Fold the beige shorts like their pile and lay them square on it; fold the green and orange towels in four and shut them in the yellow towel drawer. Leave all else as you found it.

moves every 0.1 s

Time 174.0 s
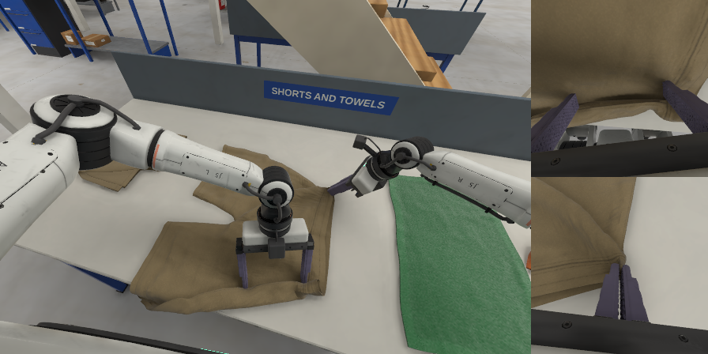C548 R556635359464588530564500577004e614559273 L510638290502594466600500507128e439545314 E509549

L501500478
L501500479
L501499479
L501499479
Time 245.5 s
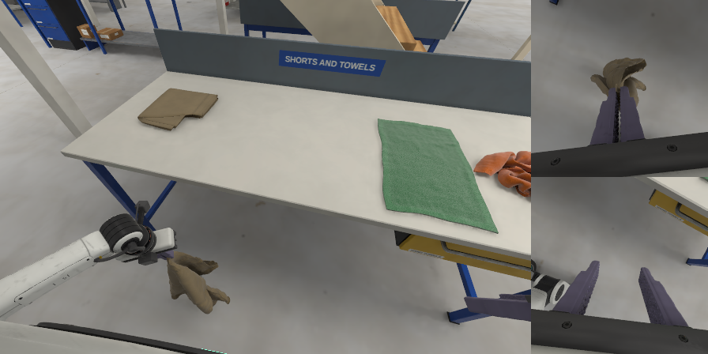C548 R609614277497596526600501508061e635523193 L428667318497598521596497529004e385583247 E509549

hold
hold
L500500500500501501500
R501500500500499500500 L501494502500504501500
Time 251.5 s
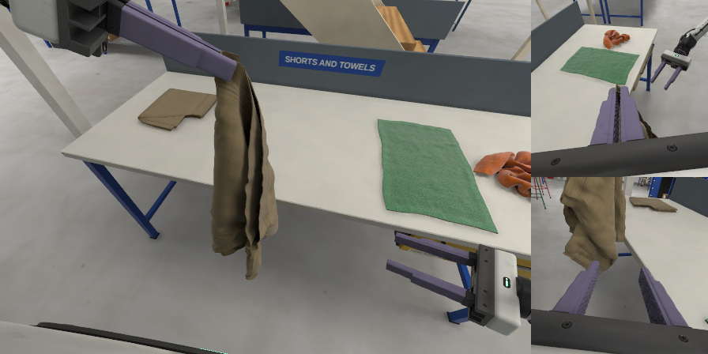C548 R571610301422531554557500582061e641538212 L493528325585550517520500402004e392551292 E509549

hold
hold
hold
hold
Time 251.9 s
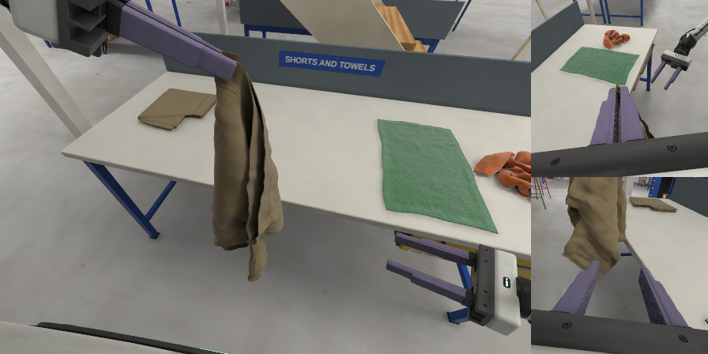C548 R571610301422531554557500582061e641538212 L493528325585550517520500402004e392551292 E509549

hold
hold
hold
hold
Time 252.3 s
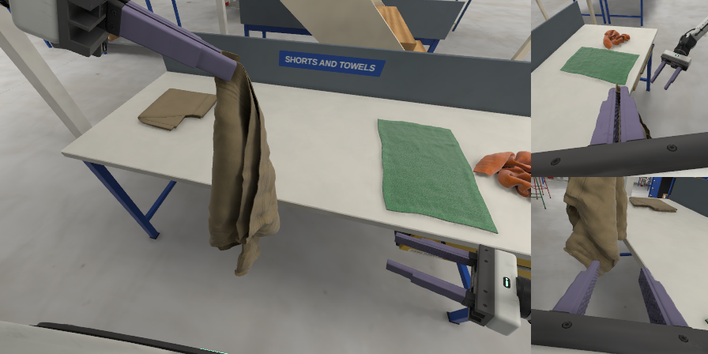C548 R571610301422531554557500582061e641538212 L493528325585550517520500402004e392551292 E509549

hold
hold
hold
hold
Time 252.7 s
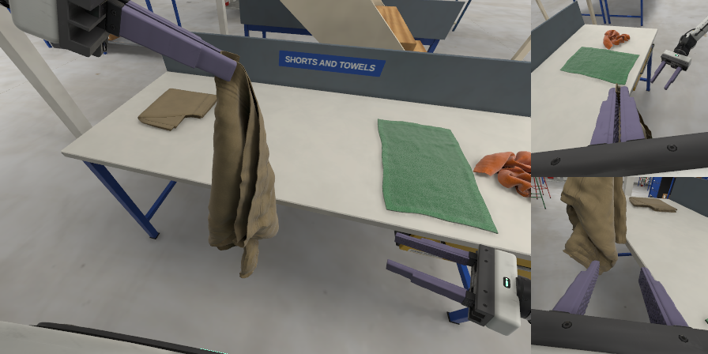C548 R571610301422531554557500582061e641538212 L493528325585550517520500402004e392551292 E509549

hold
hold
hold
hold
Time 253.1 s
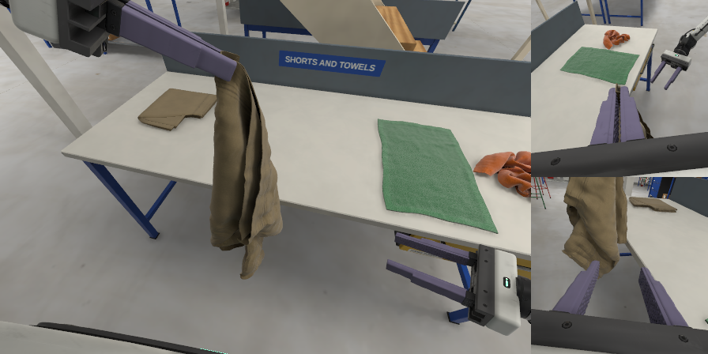C548 R571610301422531554557500582061e641538212 L493528325585550517520500402004e392551292 E509549

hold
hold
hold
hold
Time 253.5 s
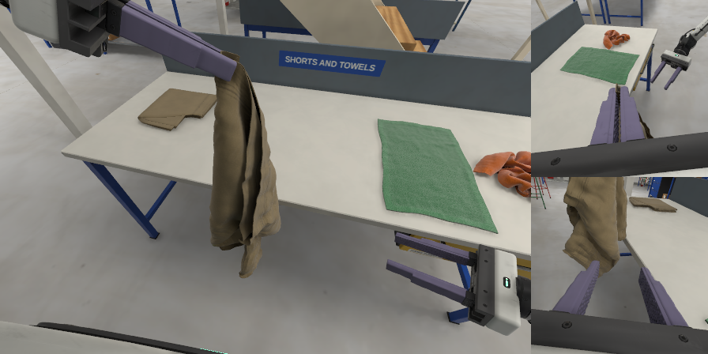C548 R571610301422531554557500582061e641538212 L493528325585550517520500402004e392551292 E509549

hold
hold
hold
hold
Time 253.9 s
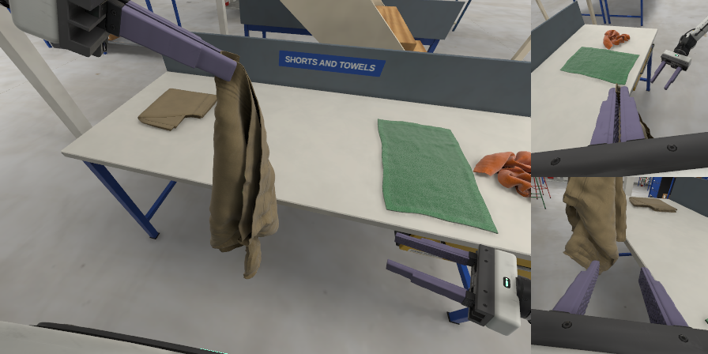C548 R571610301422531554557500582061e641538212 L493528325585550517520500402004e392551292 E509549

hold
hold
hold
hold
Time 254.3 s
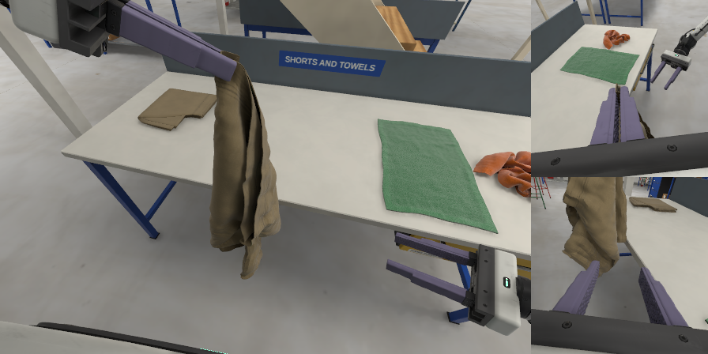C548 R571610301422531554557500582061e641538212 L493528325585550517520500402004e392551292 E509549

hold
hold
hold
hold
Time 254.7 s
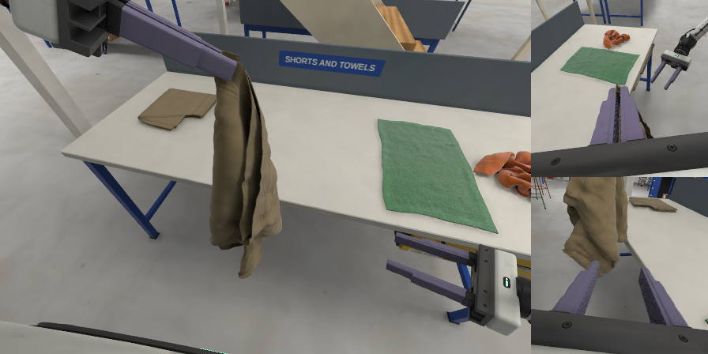C548 R571610301422531554557500582061e641538212 L493528325585550517520500402004e392551292 E509549

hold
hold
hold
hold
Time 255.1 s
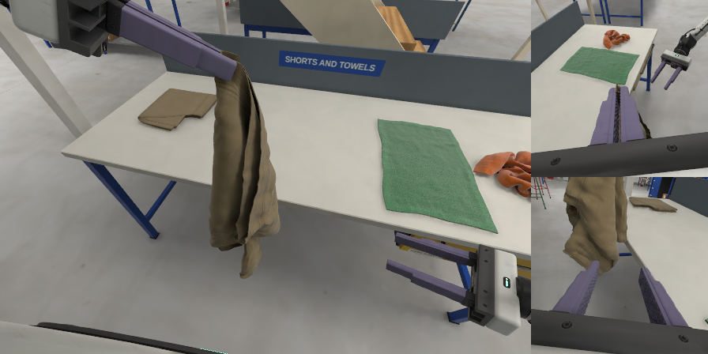C548 R571610301422531554557500582061e641538212 L493528325585550517520500402004e392551292 E509549

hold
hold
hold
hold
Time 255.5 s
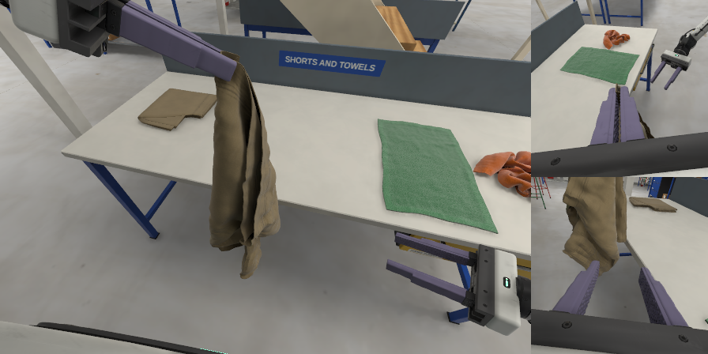C548 R571610301422531554557500582061e641538212 L493528325585550517520500402004e392551292 E509549

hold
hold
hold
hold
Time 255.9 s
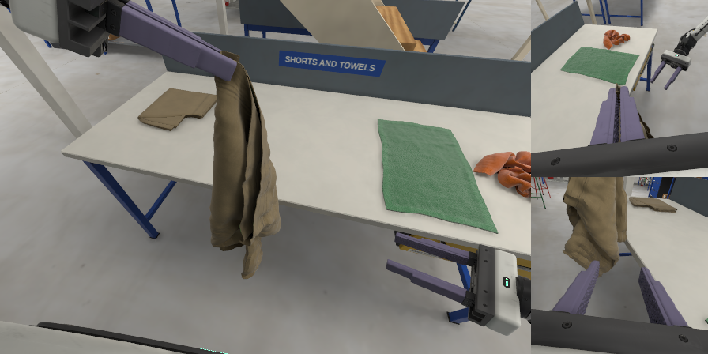C548 R571610301422531554557500582061e641538212 L493528325585550517520500402004e392551292 E509549

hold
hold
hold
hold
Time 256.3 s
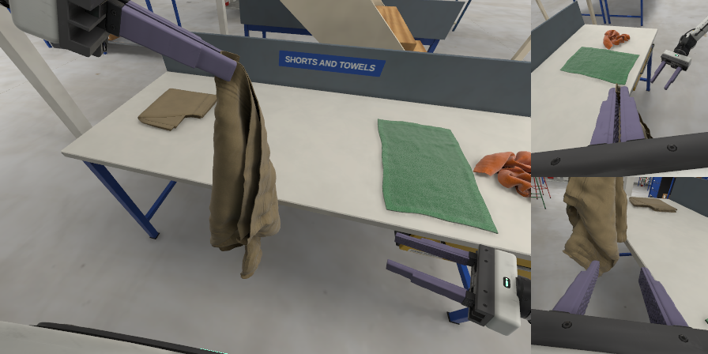C548 R571610301422531554557500582061e641538212 L493528325585550517520500402004e392551292 E509549

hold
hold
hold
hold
R492500496502501502500 L505502502500498500500
